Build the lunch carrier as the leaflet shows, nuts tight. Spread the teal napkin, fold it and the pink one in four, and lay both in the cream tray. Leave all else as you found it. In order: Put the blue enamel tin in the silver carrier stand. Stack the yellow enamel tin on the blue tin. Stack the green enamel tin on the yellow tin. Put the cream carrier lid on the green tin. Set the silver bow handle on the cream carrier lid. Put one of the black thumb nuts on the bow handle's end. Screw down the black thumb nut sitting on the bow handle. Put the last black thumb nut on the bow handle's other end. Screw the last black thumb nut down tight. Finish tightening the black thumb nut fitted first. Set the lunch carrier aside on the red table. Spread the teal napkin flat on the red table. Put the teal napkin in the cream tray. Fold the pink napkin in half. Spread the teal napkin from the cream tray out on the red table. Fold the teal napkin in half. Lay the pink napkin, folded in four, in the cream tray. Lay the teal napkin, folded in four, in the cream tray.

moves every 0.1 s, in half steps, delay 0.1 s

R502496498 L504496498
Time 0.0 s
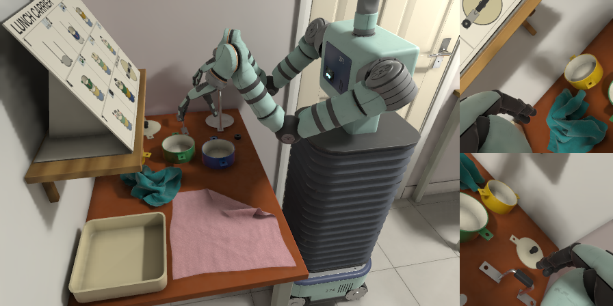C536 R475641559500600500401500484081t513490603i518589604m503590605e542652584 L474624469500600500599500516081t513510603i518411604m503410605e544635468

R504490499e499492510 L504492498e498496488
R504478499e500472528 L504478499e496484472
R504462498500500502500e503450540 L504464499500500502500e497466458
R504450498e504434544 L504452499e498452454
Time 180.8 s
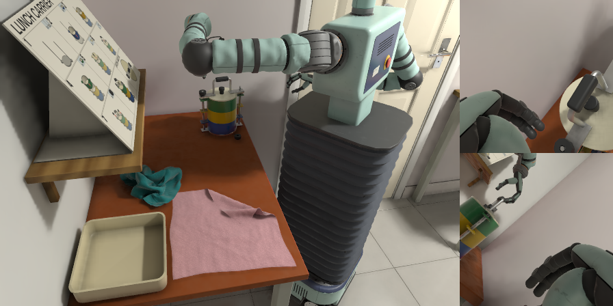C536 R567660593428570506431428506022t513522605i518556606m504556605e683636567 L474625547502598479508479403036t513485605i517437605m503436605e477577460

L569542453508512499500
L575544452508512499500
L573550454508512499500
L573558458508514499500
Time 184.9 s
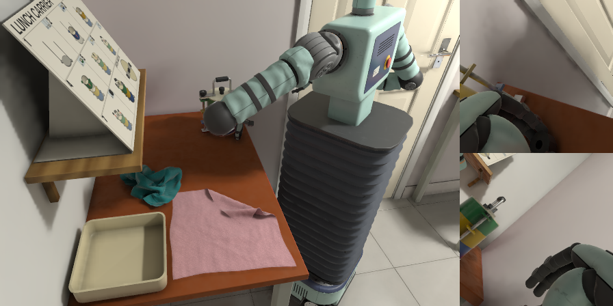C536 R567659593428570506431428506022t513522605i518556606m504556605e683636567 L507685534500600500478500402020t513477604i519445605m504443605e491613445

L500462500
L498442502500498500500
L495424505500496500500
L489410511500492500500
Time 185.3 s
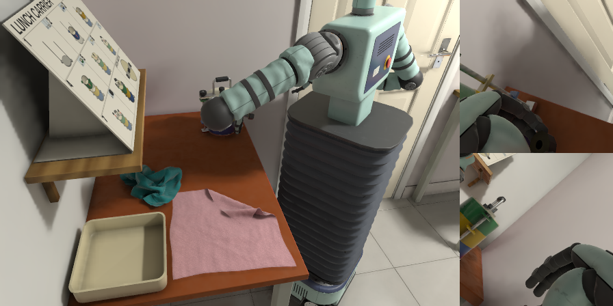C536 R567659593428570506431428506022t513522605i518556606m504556605e683636567 L506676534500600500480500402020t513477604i519445605m504443605e489609445

L486400518500488498500
L484396520500486498500
L482394520500486500500
L480394521500484500500t503484495m499506498
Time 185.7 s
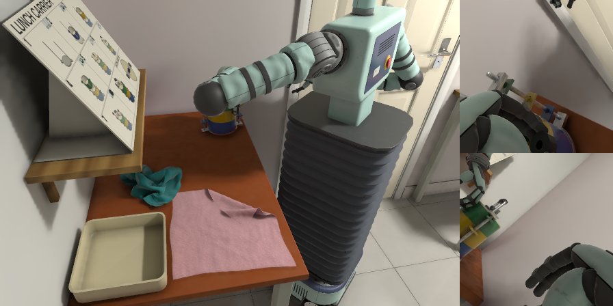C536 R568659593428569506431428506022t513522605i518556606m504556605e682636567 L503655538500600500488500401020t513477604i519446605m505444605e485598445

L480394521500484500500
L480394521500486500500
L482394518500486498500
L484394518502486498500
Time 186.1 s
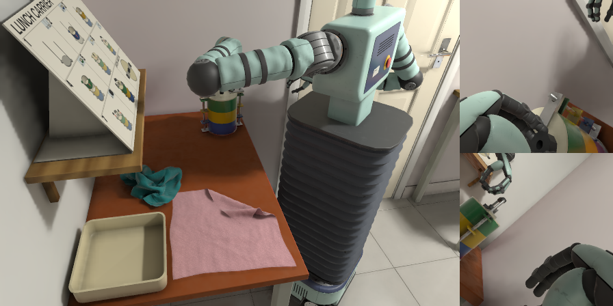C536 R567660593428570506431428506022t513522605i518556606m504556605e682636567 L499632542500600500499500400020t514477604i519446605m503444605e481585447

L484396518500486500500
L484396520500486500500
L487398526500484500500
L492414547500484500500
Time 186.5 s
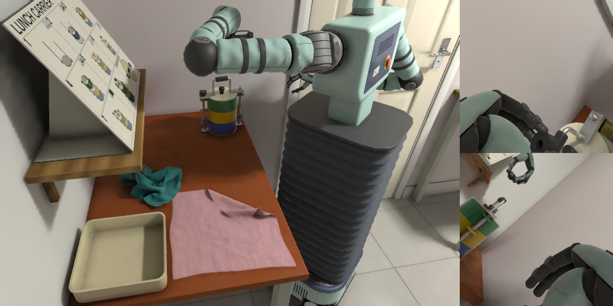C536 R567659593428570506431428506022t513522605i518556606m504556605e682636567 L495609546500600500510500401020t514477604i519445605m503444605e480572451

L497438571500484500500
L509478584500482502500
L523516582502482502500
L534554546502482502500
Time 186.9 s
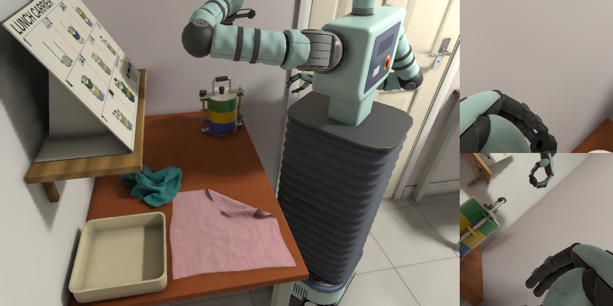C536 R567660593428570506431428506022t513522605i518556606m504556605e683636567 L495600562500600499523499403020t514477604i519445605m503444605e477566467

L543582505502484500500
L546592480502486500500
L543588472500486500500
L535578477500490500500
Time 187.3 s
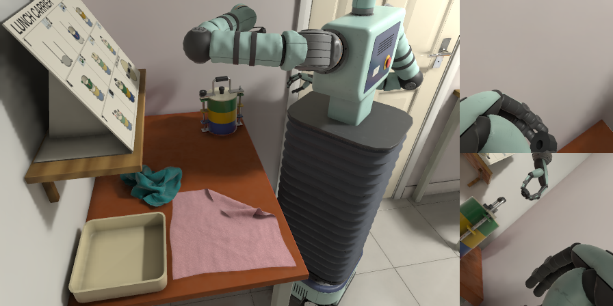C536 R568659593428570506431428506022t513522605i518556606m504556605e683636567 L504618564500600500535500406020t514477604i519445605m503444605e476574476

L526566485500492500500t500484496i498510497
L517548492
L507532495
L504514498
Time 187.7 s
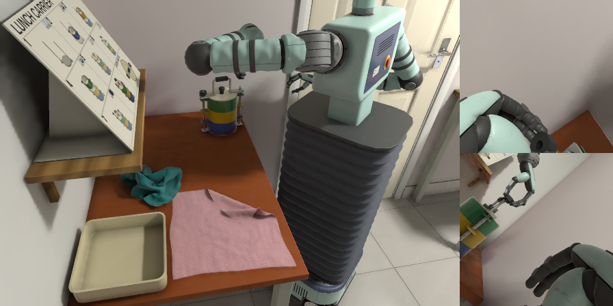C536 R567660593428570506431428506022t513522605i518556606m504556605e683636567 L509631561500600500540500408020t513477604i517445605m503444605e477583477

L502502498
hold
hold
L502506500
L502516500502500502500
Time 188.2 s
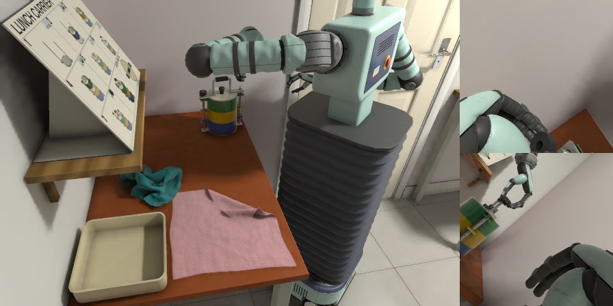C536 R567660593428570506431428506022t513522605i518556606m504556605e683636567 L509633561500600500539500408020t513477605i517445605m503444605e477584477

L502518500
L502516500
L502512500
L502508498
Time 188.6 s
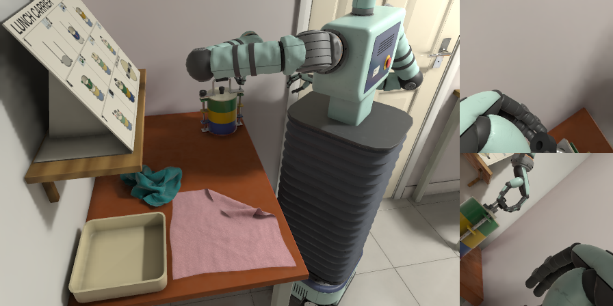C536 R567660593428570506431428506022t513522605i518556606m504556605e683636567 L509637561500600501539501408020t513477605i517445605m503444605e477588477

L502506498
L502504498
hold
hold
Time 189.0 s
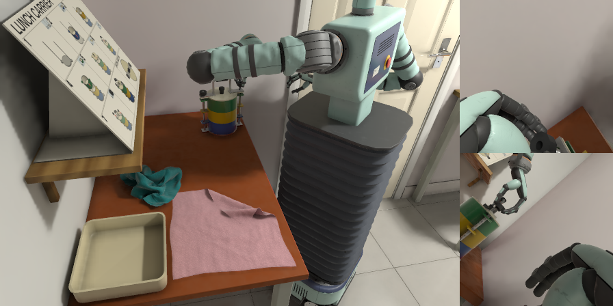C536 R567660593428570506431428506022t513522605i518556606m504556605e683636567 L509639562500600501539501408020t513477605i517445605m503444605e478589477

hold
hold
hold
L500498498
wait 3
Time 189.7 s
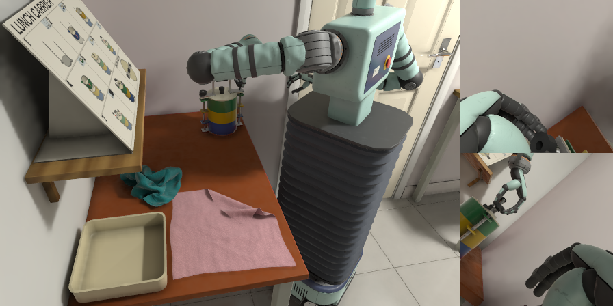C536 R567660593428570506431428506022t513522605i518556606m504556605e683636567 L509639561499600501539501408020t513477605i517445605m503444605e478590477

L502502498500500502500
L502506498498500502500
L502508498
L502508500
L504504498500510502500
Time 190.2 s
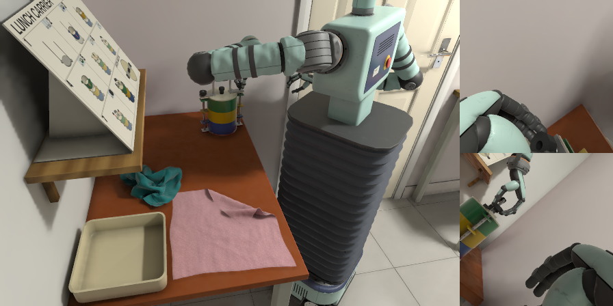C536 R567660593428570506431428506022t513522605i518556606m504556605e683636567 L509641561499600500539500408020t513477605i517445605m503444605e478591477

L504498498500522502500
L501496496500540500500
L501498496500556500500t500484495i500510497
L501498496500562500500
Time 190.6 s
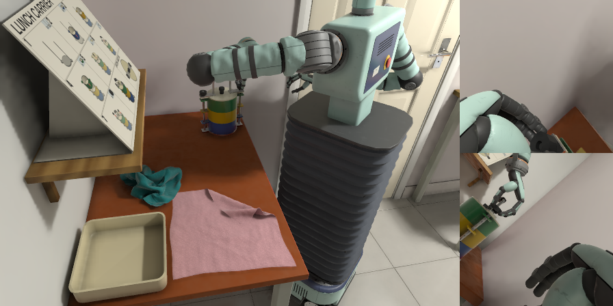C536 R567660593428570506431428506022t513522605i518556606m504556605e682636567 L509642561498600500523500403020t513477605i517445605m503444605e478590475

L503498494500564500500
L501498494500564500500
L501496496500562500500
L501496496500552500500
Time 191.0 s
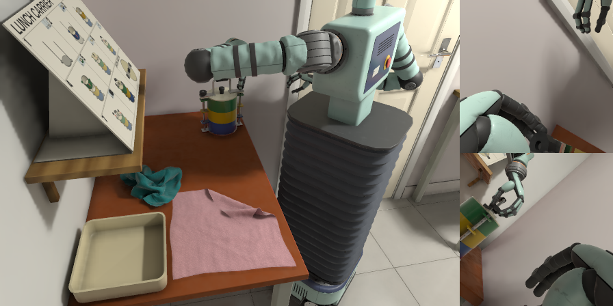C536 R567660593428570506431428506022t513522605i518556606m504556605e682636567 L509642561498600501476500403020t512476604i517445605m503443605e477585471

L501496496502538500500
L502496498500520500500
L502496498500506500500
hold
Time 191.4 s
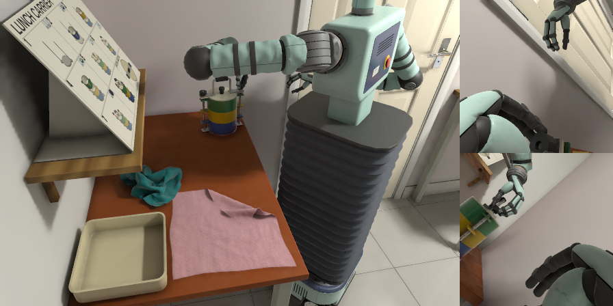C536 R567659593428570506431428506022t513522605i518556606m504556605e683636567 L509642561499600502449501414020t512476604i517445605m503443605e477584472

hold
L502498502479498509500t501489497i500508498m501505498
L501498504464494517500t500496499i500503499m500502499
L498496502477484511500t500501500i500499500m500499500
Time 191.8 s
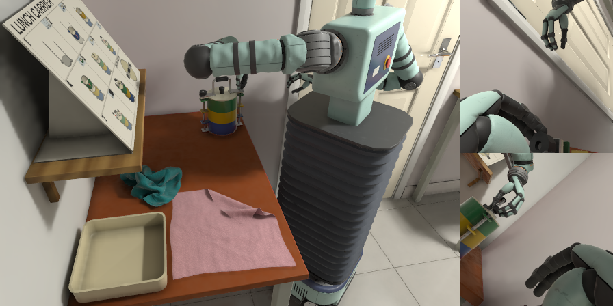C536 R567659593428570506431428506022t513522605i518556606m504556605e683636567 L509642561498600500449499414020t512476604i517445605m503443605e477583475

L498496500494472503500t500501500
L498498498494456503500t500501499i500498500m500498500
L496498499488438504500t500501500i500497500m500497500
L496498499490422503500t500504500i499496500m500496500
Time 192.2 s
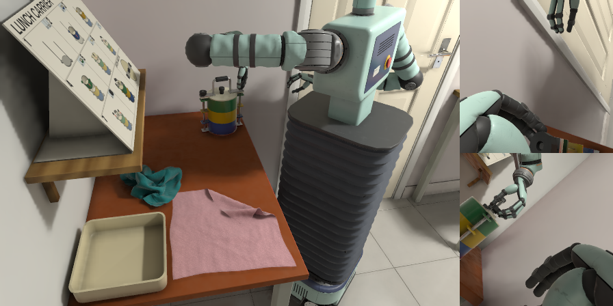C536 R568660593428570506431428506022t513522605i518556606m504556605e683636567 L509642561495598483469482407024t512479605i518443606m503441605e477578481

L498498500496412501500i499497500m500496500
L498498498500406500500i499498500
L498496498500408500500t500501500m499500500
L500496498500426500500i500500499m500502500
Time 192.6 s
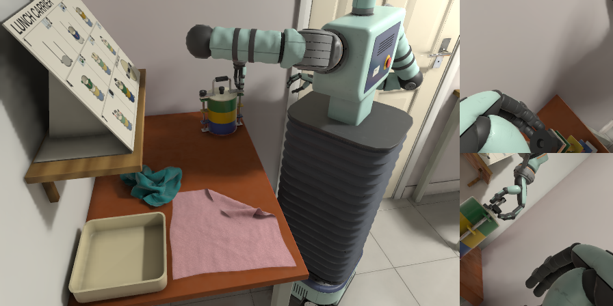C536 R567660593428570506431428506022t513522605i518556606m504556605e682636567 L508642561507597478531477408032t512482605i517438606m503437605e477573486

L502496498502446500500i500501500
L502496498502470500500
hold
hold
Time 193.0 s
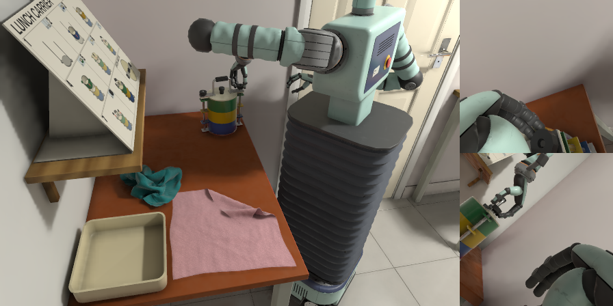C536 R567660593428570506431428506022t513522605i518556606m504556605e682636567 L508642561515597484566478428032t512482604i517438605m503439605e478571491

L502498500498504500500t501497500i501504500m501503500
L502498500498508500500t501495500i501506500m500505500
L502498500500512500500i500504500m500505500
L504498498500518500500t500495500i500500499m500505500
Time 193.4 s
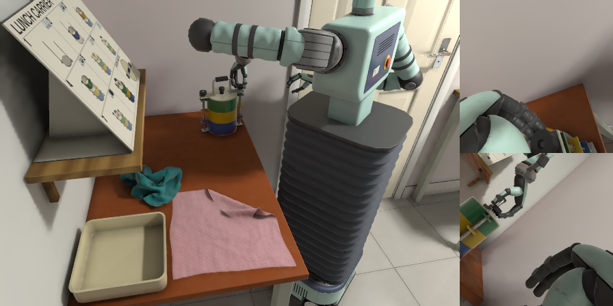C536 R567660593428570506431428506022t513522605i518556606m504556605e683636567 L508642561515597483564477427028t513481605i518440606m503441605e479571491

L504496498500530500500t500498499i500504499m500501499
L504498498500542500500t500492498i500509498m500503499
L504498498500560500500t500489497i500510498m501504498
L504498498500576500500t500489497
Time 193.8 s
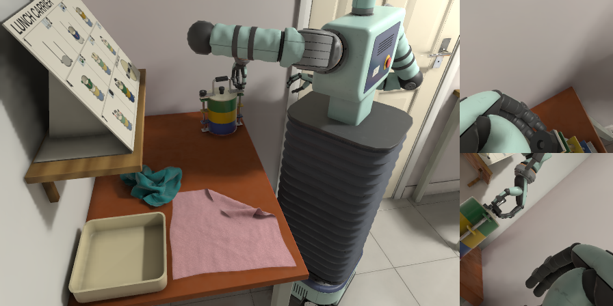C536 R567659593428570506431428506022t513522605i518556606m504556605e683636567 L509642561510597480546477414023t513478604i518442605m503442605e478573488

L503498496502584500500t500488497i499509498m501505498
L503498496502584500500t500486496i499510497
L501498496500584500500m500506498
L501498496498584500500
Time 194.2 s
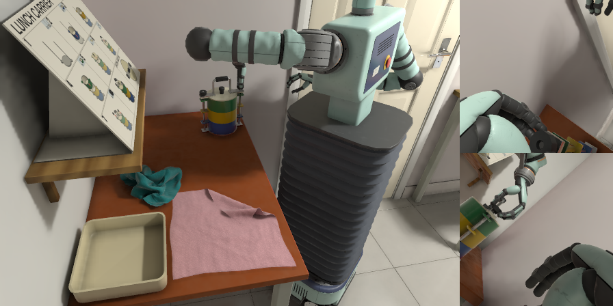C536 R567659593428570506431428506022t513522605i518556606m504556605e683636567 L509642561497597478490478403022t513477604i518444605m504443605e477575484

L501498496500584500500i499510497e501522506
L501498496500586500500
L501498496500586500500
L499496496500584500500
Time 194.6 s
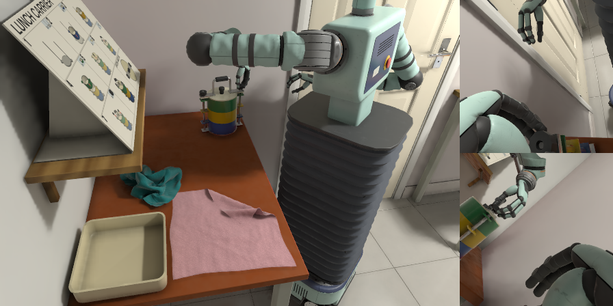C536 R568660593428570506431428506022t513522605i518556606m504556605e683636567 L509642561485597484434478428021t513477604i518444605m503443605e477579485

L499496496500584502500
L499498496500584502500
L499498496500584502500
L499498496500584502500
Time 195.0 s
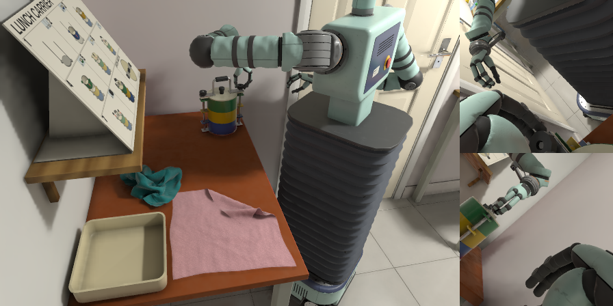C536 R567660593428570506431428506022t513522605i518556606m504556605e683636567 L508642561479598494406478474021t513477604i518444605m503443605e479583492

L499498496498584502500
L499496496498584502500
L500496498500584502500
L500498498500586502500
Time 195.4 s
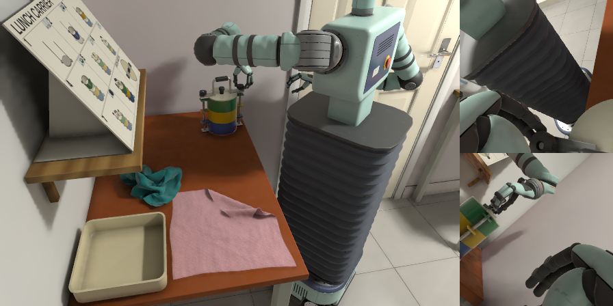C536 R567660593428570506431428506022t513522605i518556606m504556605e683636567 L508642561480598510412478543021t513477604i517444605m503443605e482584500

L500498498500584502500
L498498498500584502500
L498498498500584502500t498485496
L500498498500582502500
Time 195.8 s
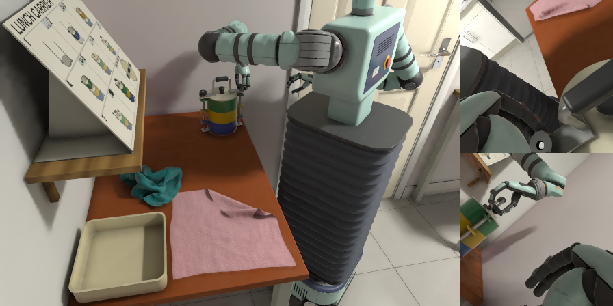C536 R567659593428570506431428506022t513522605i518556606m504556605e683636567 L508642561491598520455478587021t514478604i517444605m503444605e484584506

L500498498500566502500
L500498498500548502500
L502498498500526502500
hold
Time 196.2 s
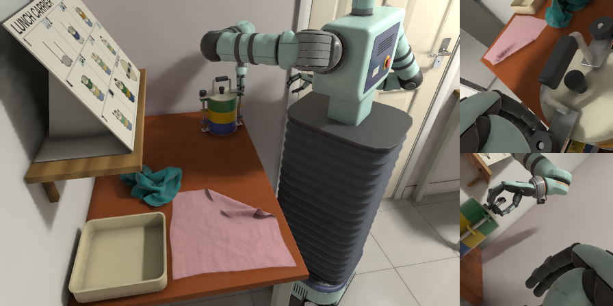C536 R567660593428570506431428506022t513522605i518556606m504556605e683636567 L508642561501598522503478598021t513478604i517444605m503444605e485585508

hold
L502496498502496502500t499489497i500507499m500503499
L502496498502492502500t500496499i500502500m500501500
L504498498500484500500t500501500i500499500m500499500
